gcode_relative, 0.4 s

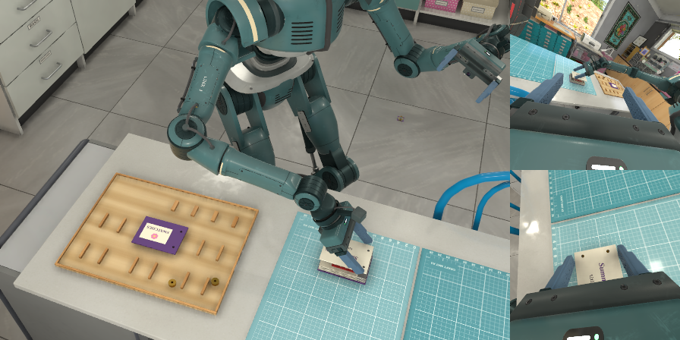R 598 -240 61, 55 36 -75, 56 -83 2, 79. L 464 168 287, 23 -97 -7, -92 -24 32, 110. Base. Camera 1038 -866 1136, -55 40 -74, 58 81 0

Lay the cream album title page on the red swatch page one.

T1 G91 G1 X0.8 Y1.0 Z-8.6 A0.0 B0.0 C0.0 S73.1
